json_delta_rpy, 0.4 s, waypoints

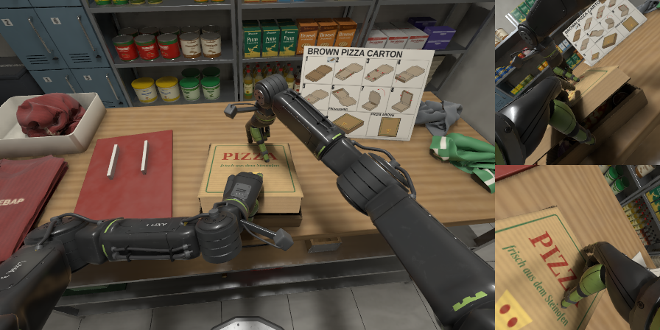R 603 -34 68, -33 -15 -93, 86 36 -36, 78, tips 15 -12 123, 12 119 117, 6 43 74, -10 40 66, -21 39 60. L 418 -17 92, 38 -12 -92, -89 24 -40, 75, tips 16 16 122, 15 -106 124, 6 -44 72, -10 -40 66, -22 -39 59. Base. Head 0 49. Camera 102 1 577, 66 0 -75, 0 -100 0

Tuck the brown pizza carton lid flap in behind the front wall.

{"right": {"position": {"x": 8.0, "y": 2.0, "z": -2.0}, "rotation": {"roll": 0.3, "pitch": 1.0, "yaw": 1.6}, "grip": 0.61, "thumb": {"thumb_x": 0.1, "thumb_y": -0.4, "thumb_z": -0.3}, "index": {"index_x": 8.0, "index_y": -39.0, "index_z": 12.0}, "middle": {"middle_x": 0.0, "middle_y": 0.0, "middle_z": 0.1}, "ring": {"ring_x": -0.1, "ring_y": -0.1, "ring_z": -0.9}, "little": {"little_x": 0.3, "little_y": -0.1, "little_z": 0.1}}, "left": {"position": {"x": -2.0, "y": 2.0, "z": -2.0}, "rotation": {"roll": 0.2, "pitch": 0.0, "yaw": 0.4}, "grip": 0.59, "thumb": {"thumb_x": -6.2, "thumb_y": -13.5, "thumb_z": 2.9}, "index": {"index_x": -0.3, "index_y": -0.5, "index_z": -0.4}, "middle": {"middle_x": -1.0, "middle_y": 1.0, "middle_z": 4.0}, "ring": {"ring_x": 0.0, "ring_y": -0.1, "ring_z": -0.7}, "little": {"little_x": 0.2, "little_y": 0.0, "little_z": 0.0}}, "base": {"forward": -0.2, "left": -0.5, "turn_left": 0.0}, "head": {"pan": 0.1, "tilt": -0.1}}
